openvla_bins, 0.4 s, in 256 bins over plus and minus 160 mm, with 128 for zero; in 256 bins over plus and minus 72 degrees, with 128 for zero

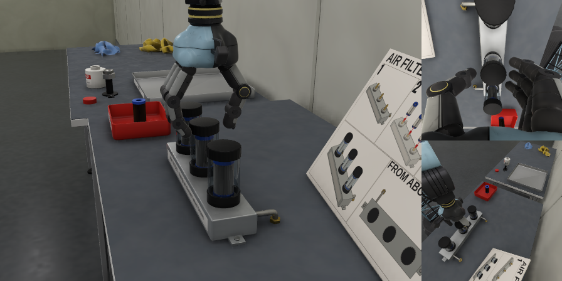R -9 -39 875, 0 93 36, -97 9 -23, 71, tips 0 -46 176, 30 44 178, 0 49 178, -30 44 178. Camera 425, 0 -93 -36

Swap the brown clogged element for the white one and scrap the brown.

127 128 127 128 66 104 112 128 128 128 128 128 128 128 126 128 128 127 128
